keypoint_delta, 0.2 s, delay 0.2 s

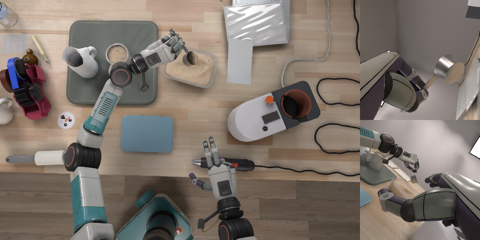R 93 871 -39, -10 87 49, -17 -50 85, 85, tips 82 26 99, 24 124 108, 4 129 114, -8 29 64, -16 31 56. L -5 882 352, 56 45 69, -71 70 12, 0, tips 15 -42 121, 20 -55 121, 3 -51 122, -12 -49 119, -28 -50 106. Camera 1957, 0 99 11, 100 0 0

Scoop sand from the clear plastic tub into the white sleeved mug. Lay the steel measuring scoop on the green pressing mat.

R500500499500498504502502496t500501500i500500500m500500500r499500499l501500501 L421444517532502470528499470t503473484i500520492m501508496r500502499l500500500
